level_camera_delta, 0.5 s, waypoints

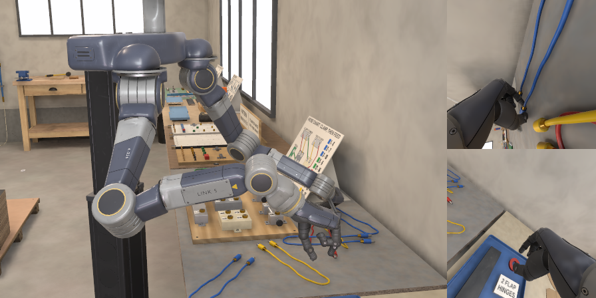R 210 481 979, 14 99 2, 98 -14 15, 13, tips 15 27 125, 15 66 125, 6 44 74, -10 40 66, -21 39 60. L 369 663 1709, -27 70 66, -89 8 -45, 6, tips 11 -32 124, 15 -62 125, 6 -44 74, -10 -40 66, -21 -39 60. Base. Camera 1524, 0 25 97, 100 1 0

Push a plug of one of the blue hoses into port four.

R500500500500500500501t500500500i500501500m500500500r500500500l501500500 L499504500499500500494t504492498i501512498m500500500r500501500l501500499 B500500500
